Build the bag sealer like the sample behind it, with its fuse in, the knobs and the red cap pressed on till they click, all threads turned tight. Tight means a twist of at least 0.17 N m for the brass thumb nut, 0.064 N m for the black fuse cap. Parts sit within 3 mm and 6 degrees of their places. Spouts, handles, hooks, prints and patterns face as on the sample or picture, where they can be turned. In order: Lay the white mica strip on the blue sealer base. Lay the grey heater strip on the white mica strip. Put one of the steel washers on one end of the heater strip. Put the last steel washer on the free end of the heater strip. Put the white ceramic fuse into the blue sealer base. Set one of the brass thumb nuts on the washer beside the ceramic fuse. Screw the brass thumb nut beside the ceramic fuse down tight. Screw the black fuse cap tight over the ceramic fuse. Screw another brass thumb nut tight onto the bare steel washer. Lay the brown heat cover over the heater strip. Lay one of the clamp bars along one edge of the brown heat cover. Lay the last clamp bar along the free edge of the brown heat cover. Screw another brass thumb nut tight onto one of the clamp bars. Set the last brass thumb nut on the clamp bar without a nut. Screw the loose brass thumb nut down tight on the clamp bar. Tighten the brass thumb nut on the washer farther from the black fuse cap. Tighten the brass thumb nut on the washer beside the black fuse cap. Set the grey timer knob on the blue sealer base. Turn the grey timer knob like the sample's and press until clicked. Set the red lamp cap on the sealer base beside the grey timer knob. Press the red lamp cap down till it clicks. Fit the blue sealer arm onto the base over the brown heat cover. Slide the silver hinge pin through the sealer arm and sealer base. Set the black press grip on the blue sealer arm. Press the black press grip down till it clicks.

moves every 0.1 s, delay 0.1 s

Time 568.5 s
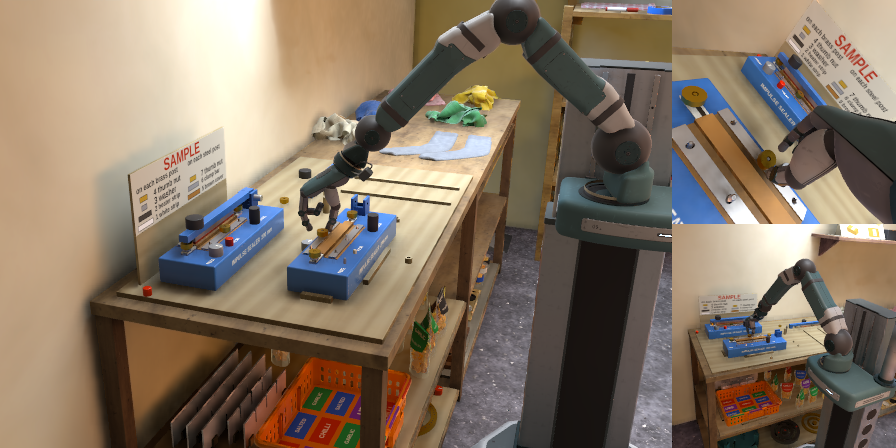C522 R492652625500600500400500510016t513524624i515566625m506544574e587541620

R497500486500497500500t503503500
R494500487t505504499
R500499489500498501500t505507499
R514499493t504508499
R521499498500500500500t502506499
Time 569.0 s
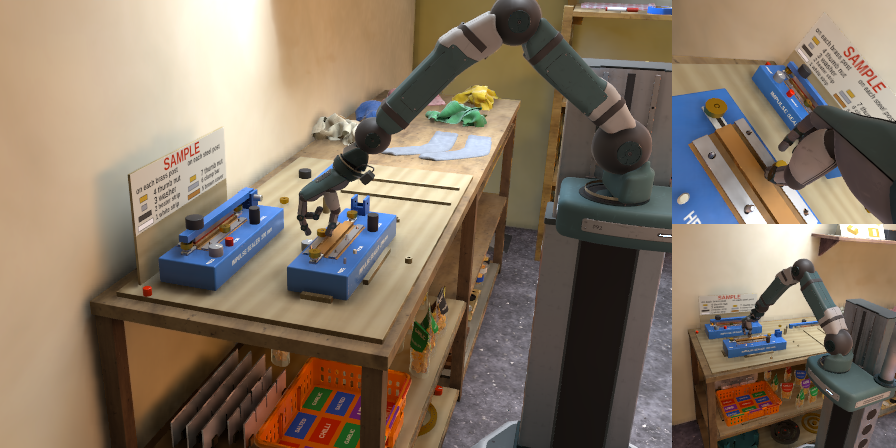C522 R492652619500600500400500505015t516526624i515567625m506544574e587541618

R512500505500502500500t499501500
R502500511t498498500
R500501515500503499500
R503501515500503499500i500497500
R506501515500503499500i500494499
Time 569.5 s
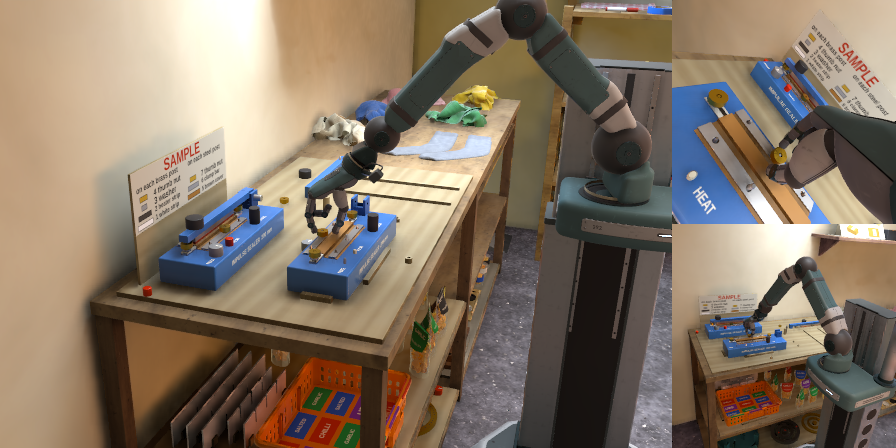C522 R496651623500600500400500508016t516527624i515572626m506544574e590538619

R503501508i500493499
R494501496500499500500i500492499
R489500489500498500500i500494499
hold
R498500497
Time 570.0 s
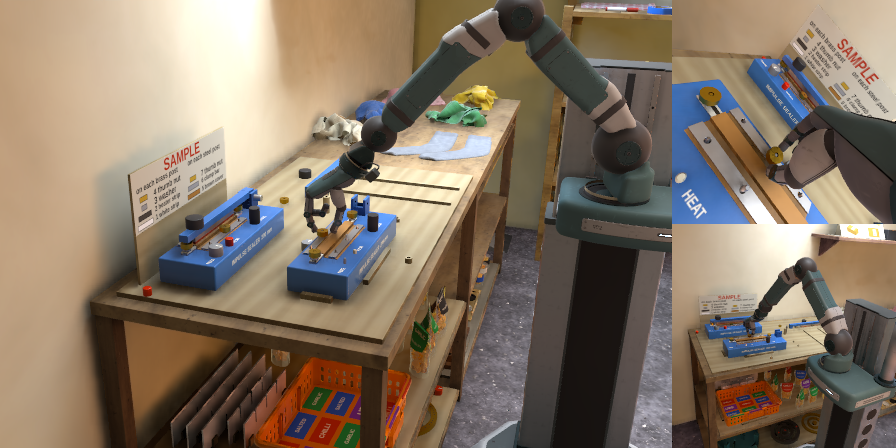C522 R494652623500600500400500508013t515526624i515566625m506544574e588539619

hold
hold
hold
R500500500i501499500
R500501500
hold
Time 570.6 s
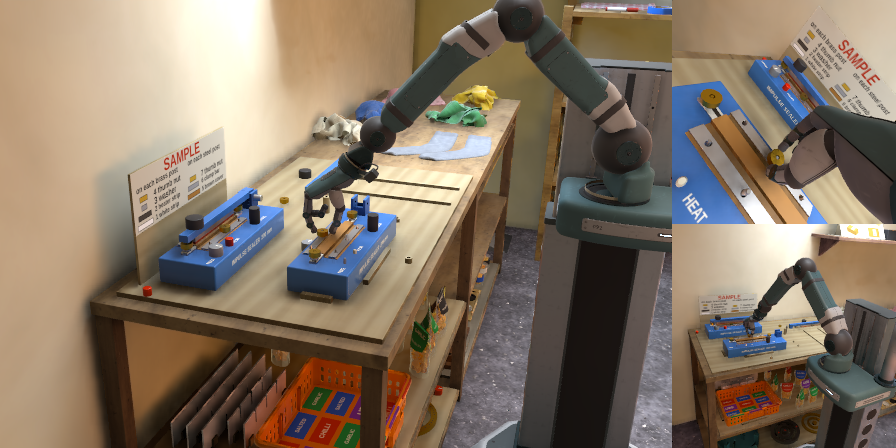C522 R494652623500600500400500508013t515526624i515566625m506544574e588539619

Ri500500501
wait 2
Rt500504500i500492499
hold
Rt500504500i500498499
Rt500501500i501495499
